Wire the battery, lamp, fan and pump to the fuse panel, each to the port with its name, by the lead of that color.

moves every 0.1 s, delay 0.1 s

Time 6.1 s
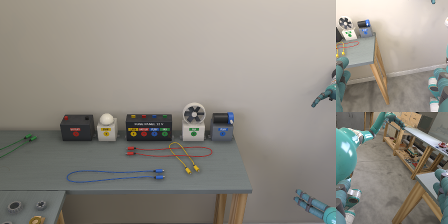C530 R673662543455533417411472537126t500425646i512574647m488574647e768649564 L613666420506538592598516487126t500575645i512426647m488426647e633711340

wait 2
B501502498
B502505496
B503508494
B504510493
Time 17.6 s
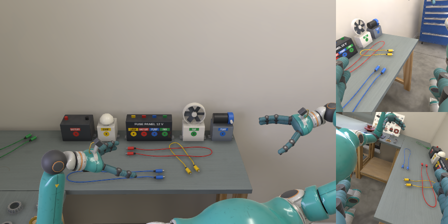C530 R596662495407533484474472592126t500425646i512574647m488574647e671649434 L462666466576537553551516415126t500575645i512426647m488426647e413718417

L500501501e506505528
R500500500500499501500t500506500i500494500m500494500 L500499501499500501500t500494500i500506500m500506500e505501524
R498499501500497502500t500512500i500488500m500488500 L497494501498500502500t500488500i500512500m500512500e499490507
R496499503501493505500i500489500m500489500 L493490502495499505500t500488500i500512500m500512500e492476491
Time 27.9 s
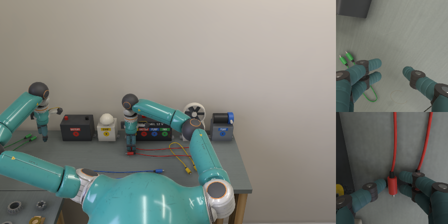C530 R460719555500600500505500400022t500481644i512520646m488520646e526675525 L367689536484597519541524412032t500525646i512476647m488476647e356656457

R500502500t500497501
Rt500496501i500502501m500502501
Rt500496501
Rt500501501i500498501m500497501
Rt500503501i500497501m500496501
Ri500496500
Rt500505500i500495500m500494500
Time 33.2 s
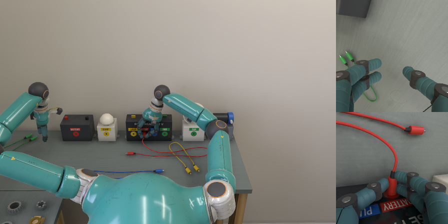C530 R473710566466594498407466487007t500487645i512512647m488512647e551677526 L367689535484597519541524412032t500525646i512476647m488476647e356656457

R500500498
hold
Rt500512495i500491496m500489496
hold
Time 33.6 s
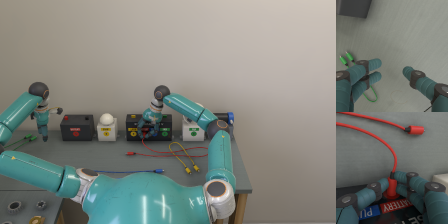C530 R473710566466594499407466488008t500487645i512511647m488512647e552677526 L367689536484597519541524412032t500525646i512476647m488476647e356656457

L501499500
Rt500507496i500496497m500494497 L504497502
R501498498t500496499i500506499m500504499 L510495505
R502495496t500489500i500512500m500511499 L521496511499502499500
R505490494501500500500t500488501i500513501m500512500 L532498516498504498500
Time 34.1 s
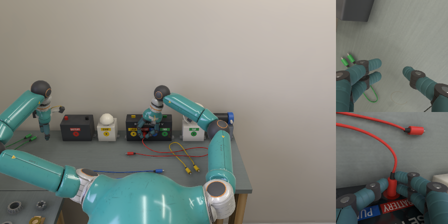C530 R474710565466594499407466488011t500485644i512513645m488514646e552677526 L370688537484597519541524412032t500525646i512476647m488476647e356656459

R514485490504502498500i500509501 L541502519498506498500e500502537
R524482486507503495500t500496500m500504500 L547504521499508497500e501505542
R528484485508504494500t500499500m500501500 L543505517499508497500e500512542
R526489488508505494500 L533505512499506497500e501513534
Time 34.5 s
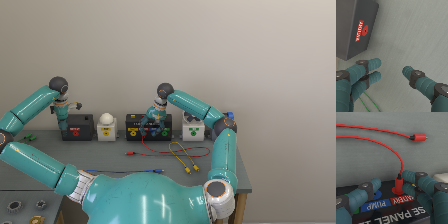C530 R481703560471595507405471488032t500475645i512524647m488524646e559673524 L389689545490598518533520408032t500525646i512476647m488476647e356657475

R525492490508506494500 L526504508500504498500e506498516
R525492490508506494500 L525503507500504498500e514478502
R533491487508507493500 L534504508500506498500e523465499
R547490484509509493500 L548507509499508498500
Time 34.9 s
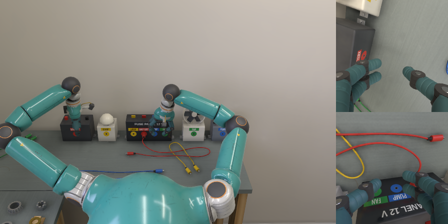C530 R493699556480596521402481494032t500475645i512524647m488524646e569668519 L402691549493598517526518405032t500525646i512476647m488476647e359656483

R557489483507510494500 L557510508499509498500
R561490482503510496500 L560512504499509497500e529481521
R561491483500510497500 L560513499498510497500e523494528
R561492484499511497500 L559513496497510498500e523499531
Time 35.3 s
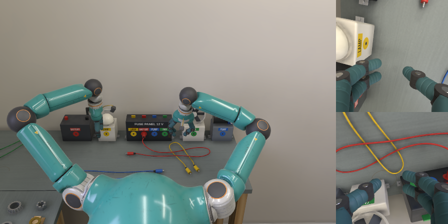C530 R517695548492595531401489507032t500475645i512524647m488524646e586664509 L427696551498599515514515402032t500525646i512476647m488476647e373642488

R562493484497512498500 L556513493496510499500e525500531
R562494485495512498500e532495460 L552513491494509499500e527501530
R562495486494512497500e529495459 L544513490493507500500e526503528
R562495486495512497500e526500461 L534513492493504500500e522508526
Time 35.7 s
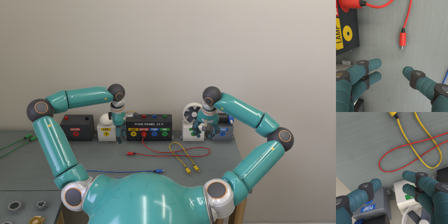C530 R548692540501596526404494528032t500475645i512524647m488524646e606663488 L453703546500600506498506400032t500525646i512476647m488476647e388642504

R561495486497511498500 L523511494494502500500e513512522
R561495485498511498500 L513508497e506512516
R560496486500512497500 L506505498e501509509
R555498487502511496500
